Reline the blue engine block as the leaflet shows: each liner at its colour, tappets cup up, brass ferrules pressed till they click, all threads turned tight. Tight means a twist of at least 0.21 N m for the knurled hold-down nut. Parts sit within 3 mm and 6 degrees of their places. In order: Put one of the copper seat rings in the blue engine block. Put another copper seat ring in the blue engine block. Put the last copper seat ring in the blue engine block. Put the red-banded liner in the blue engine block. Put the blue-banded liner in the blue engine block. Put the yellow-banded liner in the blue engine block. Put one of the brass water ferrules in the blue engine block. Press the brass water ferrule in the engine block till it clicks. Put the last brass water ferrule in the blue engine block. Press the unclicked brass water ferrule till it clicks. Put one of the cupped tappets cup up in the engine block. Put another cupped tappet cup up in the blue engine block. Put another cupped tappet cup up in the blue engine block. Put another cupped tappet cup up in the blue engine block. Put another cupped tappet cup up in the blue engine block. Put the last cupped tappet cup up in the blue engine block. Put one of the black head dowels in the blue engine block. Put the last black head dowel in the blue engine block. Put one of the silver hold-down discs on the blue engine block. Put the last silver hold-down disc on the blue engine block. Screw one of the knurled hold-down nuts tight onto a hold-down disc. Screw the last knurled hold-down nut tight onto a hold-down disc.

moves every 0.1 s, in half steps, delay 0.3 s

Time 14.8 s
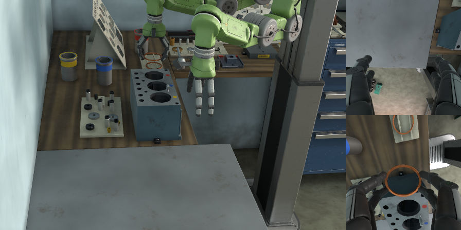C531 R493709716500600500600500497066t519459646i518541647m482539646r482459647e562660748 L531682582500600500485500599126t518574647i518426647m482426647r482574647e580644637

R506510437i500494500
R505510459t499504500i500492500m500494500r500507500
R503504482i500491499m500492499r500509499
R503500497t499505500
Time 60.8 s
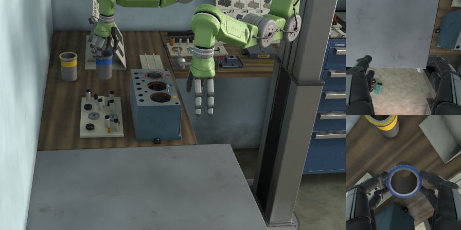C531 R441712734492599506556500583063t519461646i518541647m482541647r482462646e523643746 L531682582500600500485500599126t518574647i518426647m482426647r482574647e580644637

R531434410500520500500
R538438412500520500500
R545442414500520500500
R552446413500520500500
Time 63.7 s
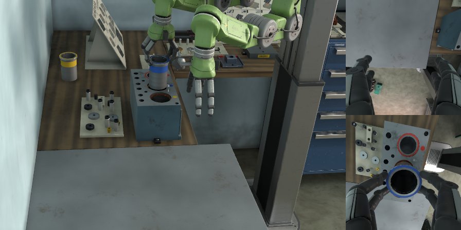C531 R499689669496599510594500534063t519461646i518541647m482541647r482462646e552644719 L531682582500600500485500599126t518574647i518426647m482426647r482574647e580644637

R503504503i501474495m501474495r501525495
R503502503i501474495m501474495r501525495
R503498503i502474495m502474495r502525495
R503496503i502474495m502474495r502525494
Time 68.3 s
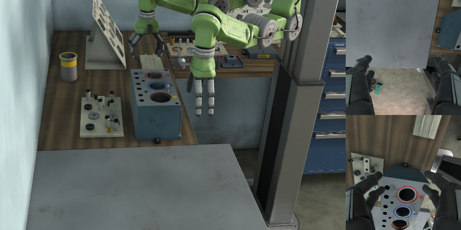C531 R486703711500600500594500534086t519449646i518551647m482551647r482449646e553658744 L531682582500600500485500599126t518574647i518426647m482426647r482574647e580644637

B517497532
B526496548
B532496560
B536496567
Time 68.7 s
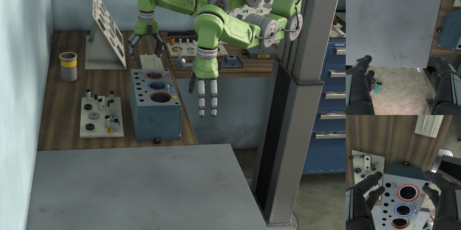C531 R484702705500600500592500538086t519449646i518551647m482551647r482449646e548658741 L535682578500600500481500598126t518574647i518426647m482426647r482574647e580644635

R497502500 B538496570
B537497568
B532497561
B526497550
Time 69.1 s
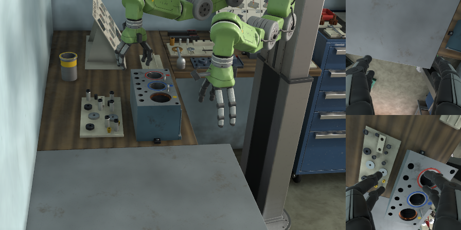C531 R472703679501600500584500555086t519449646i518551647m482551647r482449646e530658727 L546682564500600500463500593126t518574647i518426647m482426647r482574647e581644628

B518498535
B509499518
hold
hold
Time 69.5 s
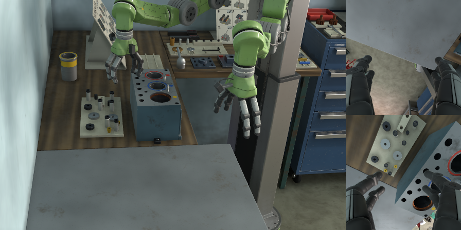C531 R468703657500600500575500567086t519449646i518551647m482551647r482449646e519658714 L559683554500600500449500586126t518574647i518426647m482426647r482574647e583644624

hold
hold
hold
hold
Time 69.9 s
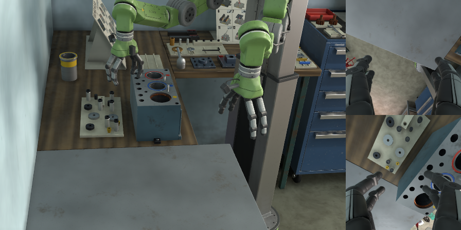C531 R469703656500600500574500567086t519449646i518551647m482551647r482449646e518658713 L560682554500600500448500586126t518574647i518426647m482426647r482574647e584644624

hold
hold
hold
R495498515500498500500
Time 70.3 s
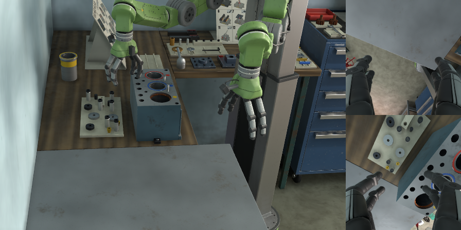C531 R468703656500600500574500567086t519449646i518551647m482551647r482449646e518658713 L559683554500600500448500586126t518574647i518426647m482426647r482574647e583644623

R481500527500496500500
R465504545501494502500
R453508562501492502500
R444512576501488502500
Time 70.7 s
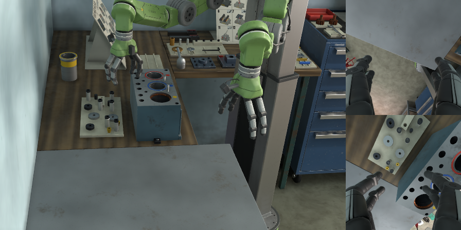C531 R466703658500600500573500568086t519449646i518551647m482551647r482449646e517658714 L560682554500600500448500586126t518574647i518426647m482426647r482574647e583644623

R441514588501488502500
R442514592503488503500
R442514592503486503500
R440514590503486503500
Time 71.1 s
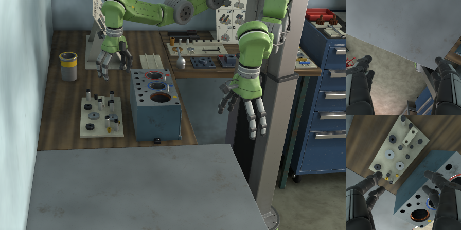C531 R455705673499600501568500574086t519449646i518551647m482551647r482449646e515658719 L560682554500600500448500586126t518574647i518426647m482426647r482574647e583644623

R440516590503488503500
R440516590503488503500
R442514592503486503500
R443514593501486504500
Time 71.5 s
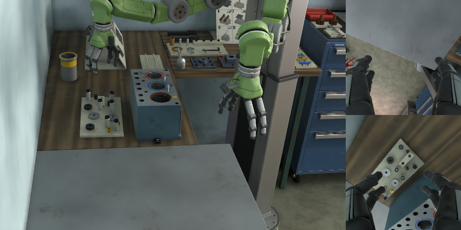C531 R442709692498600502560500580086t519449646i518551647m482551647r482449646e511659725 L560682554500600500448500586126t518574647i518426647m482426647r482574647e583644623

R443514593502488506500
R442514592502488506500
R442514592503488503500
R443514591503488503500
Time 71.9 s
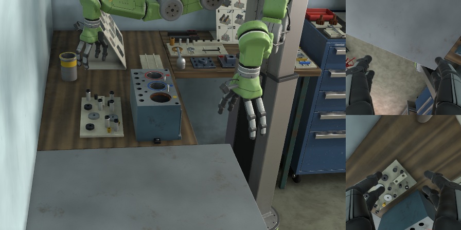C531 R429712711496600503552500585086t519449646i518551647m482551647r482449646e505659731 L560682554500600500448500586126t518574647i518426647m482426647r482574647e583644623

R442516589501486504500
R442516589501486504500
R442516589501488504500
R444516582501488504500
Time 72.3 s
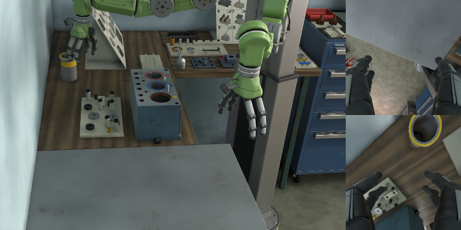C531 R416716730494600503544500590086t519449646i518551647m482551647r482449646e496657737 L560682554500600500448500586126t518574647i518426647m482426647r482574647e583644623

R450516571501490504500
R462514551501492504500
R478512532501494504500
R490504513 L503500500
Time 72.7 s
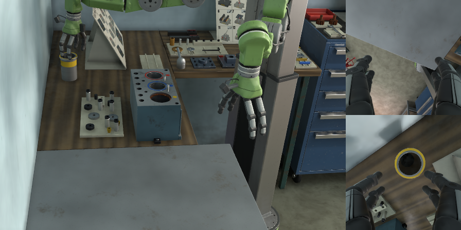C531 R404720747492600503536500593086t519449646i518551647m482551647r482449646e486654744 L559682554500600500448500586126t518574647i518426647m482426647r482574647e583644623

R498500504
hold
hold
hold
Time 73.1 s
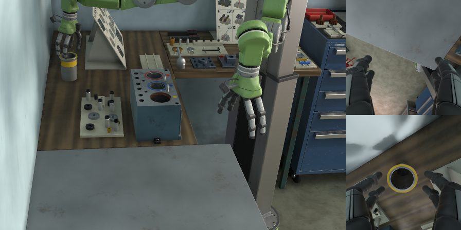C531 R400722751491600503533500594086t519449646i518551647m482551647r482449646e483652746 L559682554500600500448500586126t518574647i518426647m482426647r482574647e583644623

hold
hold
R503498497
hold
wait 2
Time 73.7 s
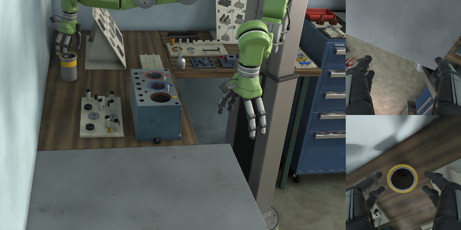C531 R400722751491600503533500594086t519449646i518551647m482551647r482449646e483653745 L559682554500600500448500586126t518574647i518426647m482426647r482574647e583644623

R502508499
R503516497
R503518497
R503518500
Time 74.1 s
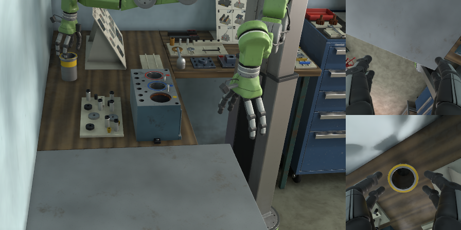C531 R400722750491600503533500594086t519449646i518551647m482551647r482449646e483653745 L560682554500600500448500586126t518574647i518426647m482426647r482574647e583644623

R503516500
R503512500
hold
hold
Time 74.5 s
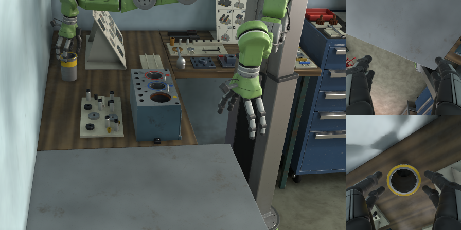C531 R400726750491600503533500594086t519449646i518551647m482551647r482449646e483654745 L559682554500600500448500586126t518574647i518426647m482426647r482574647e583644623

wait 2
Rt500505500i500497500m500497500r500503500
Rt500510500i500492500m500492500r500509500
Rt500513500i500488500m500488500r500512500
Ri500488500m500488500r500512500
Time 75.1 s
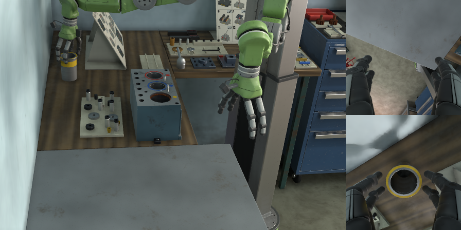C531 R400727750491600503533500594086t519449646i518551647m482551647r482449646e483654745 L559682554500600500448500586126t518574647i518426647m482426647r482574647e583644623

Ri500495500m500495500r500505500
Rt500499500i500499500m500499500r500501500
Rt500506499i500489499m500490499r500510499
Rt500514498i500479497m500479497r500521497
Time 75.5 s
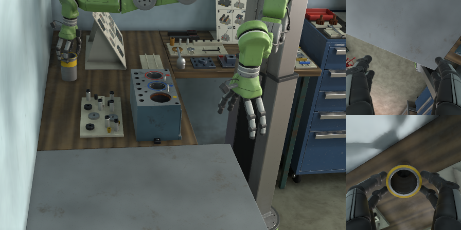C531 R400727750491600503533500594067t519459647i518543647m482542647r482459647e483654745 L559682554500600500448500586126t518574647i518426647m482426647r482574647e583644623

Rt500519496i500472494m500472494r500527494
R503496500t499518497i500473495
R503484500500498500500t499517497m500474495
R506466498
R517442486501494502500
R534426469501488502500
R552416447501484502500e544490478
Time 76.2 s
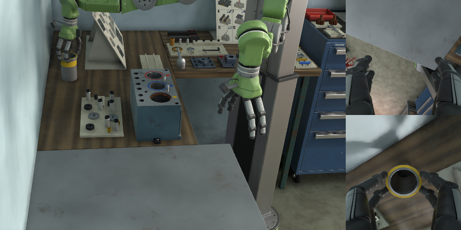C531 R400727750491600503532500595064t519461646i518541647m482540646r482461646e483654745 L559682554500600500448500586126t518574647i518426647m482426647r482574647e583644623

R562416434500482500500e550488473
R567426424500482500500e549488471
R566438420500482497500e546490471
R563442417500482497500e545490472
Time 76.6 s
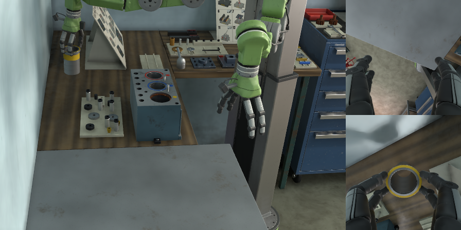C531 R408713742490599503524500597064t519461646i518541647m482540646r482461646e494654741 L559682554500600500448500586126t518574647i518426647m482426647r482574647e584644623

R565446416499482498500e543488474
R566452414499482498500e543488474
R568456413499484498500e539488475
R569458412500482500500e535496476
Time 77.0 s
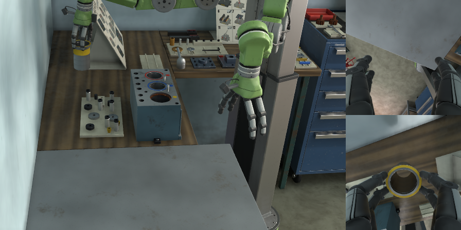C531 R422701726489599502511500599064t519461646i518541647m482540646r482461646e505653736 L559682554500600500448500586126t518574647i518426647m482426647r482574647e583644623

R571460413502482499500e530502477
R569464412500482497500e526502478
R569466412499482498500e523502478
R572470412499482498500e525498476
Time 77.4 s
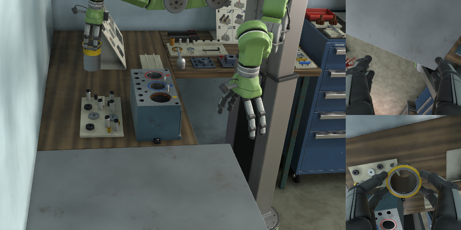C531 R436693708489599500498499600064t519461646i518541647m482540646r482461646e514653731 L559682554500600500448500586126t518574647i518426647m482426647r482574647e583644623

R573472414499482498500e523496478
R575474415499482498500
R579478417499482498500
R582480417499482498500
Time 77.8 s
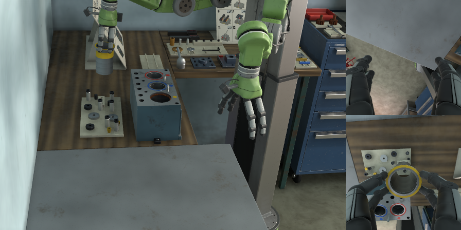C531 R450688689490599499485499599064t519461646i518541647m482540646r482461646e520653727 L559682554500600500448500586126t518574647i518426647m482426647r482574647e583644623

R583482419499482498500
R584486423499482498500
R585490427498482501500
R591494431498482501500
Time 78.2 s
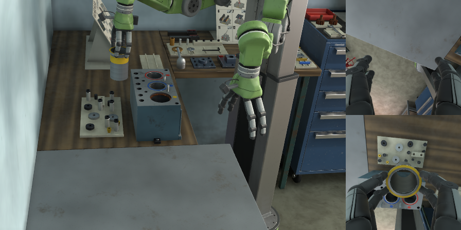C531 R467685672490600498473499596064t519461646i518541647m482540646r482461646e525651722 L560682554500600500448500586126t518574647i518426647m482426647r482574647e583644623

R592498435499482498500
R589502445499484498500
R581506457499486498500
R563508472499488498500
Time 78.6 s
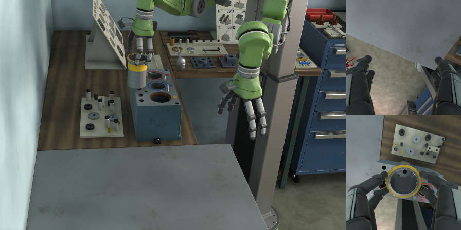C531 R485684656490599497460499592064t519461646i518541647m482540646r482461646e530652718 L560683554500600500448500586126t518574647i518426647m482426647r482574647e583644623

R544510486499492498500
R521504497
hold
hold
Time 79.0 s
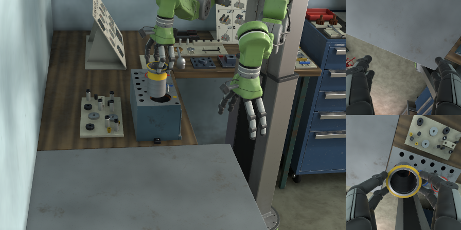C531 R501687647491600496452499588064t519461646i518541647m482540646r482461646e534654716 L560683554500600500448500586126t518574647i518426647m482426647r482574647e583644623

hold
hold
hold
hold
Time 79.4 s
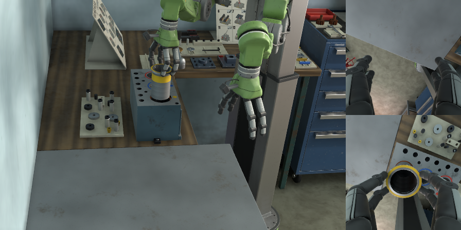C531 R502688647491600496451500587064t519461646i518541647m482540646r482461646e534654716 L559682554500600500448500586126t518574647i518426647m482426647r482574647e583644623

R502494506
hold
hold
hold
R502498506
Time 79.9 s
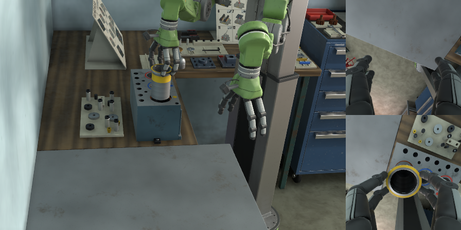C531 R502688647491600496451500587064t519461646i518541647m482540646r482461646e534654717 L560683554500600500448500586126t518574647i518426647m482426647r482574647e583644623

R504504507
hold
hold
R503492503
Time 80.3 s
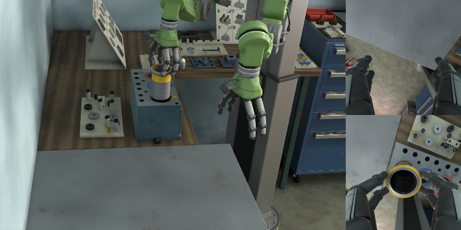C531 R502688647492600496451500587064t519461646i518541647m482540646r482461646e534655717 L560683554500600500448500586126t518574647i518426647m482426647r482574647e583644623

hold
hold
R503498503
R503502503
R503504503
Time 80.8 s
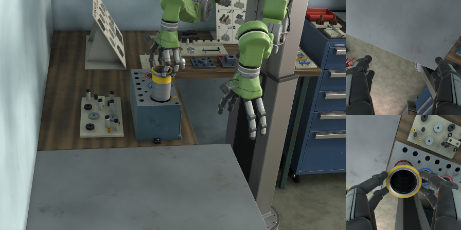C531 R503689647492600496451500587064t519461646i518541647m482540646r482461646e534655717 L560683554500600500448500586126t518574647i518426647m482426647r482574647e583644623

R501504504
R501506504
R501504504
R503500503
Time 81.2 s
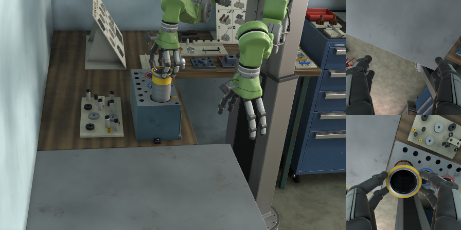C531 R503691647491600496451500587064t519461646i518541647m482540646r482461646e534656717 L560683554500600500448500586126t518574647i518426647m482426647r482574647e583644623

hold
hold
hold
R500510503
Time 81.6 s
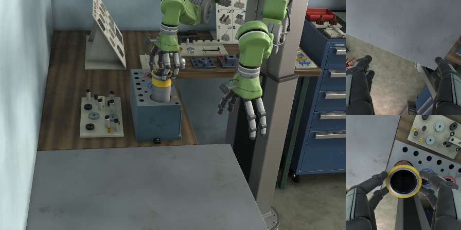C531 R503693647492600496451500587064t519461646i518541647m482540646r482461646e535657718 L560683554500600500448500586126t518574647i518426647m482426647r482574647e583644623

R500528503
R501550504
R501560504
R501562504
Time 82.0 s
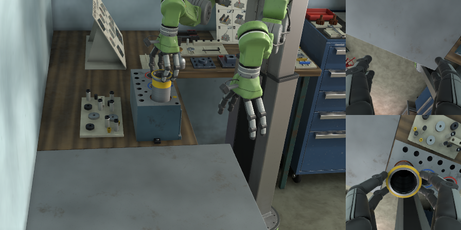C531 R503696647492600496451499587064t519461646i518541647m482540646r482461646e535660718 L560682554500600500448500586126t518574647i518426647m482426647r482574647e583644623

R500554503
R501538504
R501524504
R501508504
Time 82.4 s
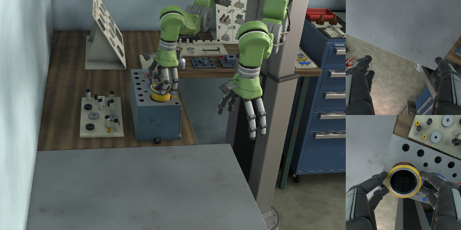C531 R502710647492600496451499587064t519461646i518541647m482540646r482461646e535667719 L560683554500600500448500586126t518574647i518426647m482426647r482574647e583644623

hold
hold
hold
R501498502t500508499i501487498m501487498r501513498
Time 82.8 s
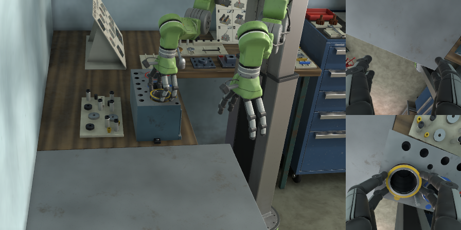C531 R502714647492600496451500587064t519461646i518541647m482540646r482461646e535669720 L560682554500600500448500586126t518574647i518426647m482426647r482574647e583644623

R501498502498498501500t500499500i500499500m500499500r500500501
Ri500501500m500501500r500499500
R501496504t500499500i500501500m500501500r500498500
Rt500498500i500502500m500502500r500498500
R501498504t500492500i500508500m500508500r500491500
R500490503t499490500i500509500m500510500r500490500
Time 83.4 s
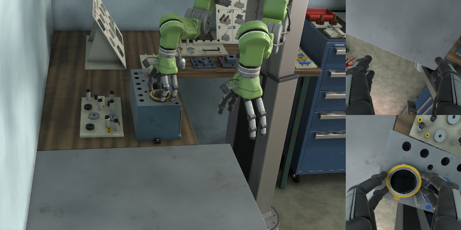C531 R502713647491599495450500587066t519460646i518542647m482541646r482460647e536669720 L560682554500600500448500586126t518574647i518426647m482426647r482574647e583644623

R503482503m500508500r500491500
R501476504
R501476504
R500482503
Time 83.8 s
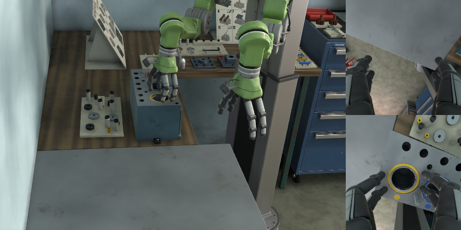C531 R502712647491599495450500587081t519452646i518549647m482549647r482452647e535668720 L560683554500600500448500586126t518574647i518426647m482426647r482574647e583644623

R501494502502502499500
R501498502
R500498503500500500500
Rt500505500i500497500m500497500r500502500
